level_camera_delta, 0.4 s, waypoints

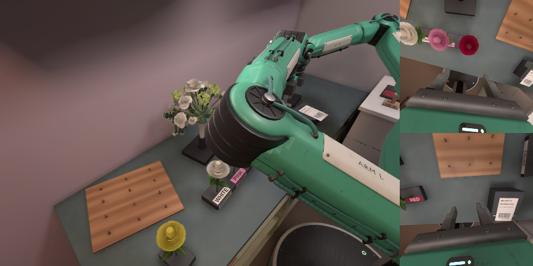R 365 492 786, -1 100 0, 63 0 77, 47. L 230 399 566, 0 100 1, 64 -1 77, 80. Base. Camera 687, -2 65 76, 100 3 0

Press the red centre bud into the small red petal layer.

R500500500500500500500 L501499499500500500500 B500500500
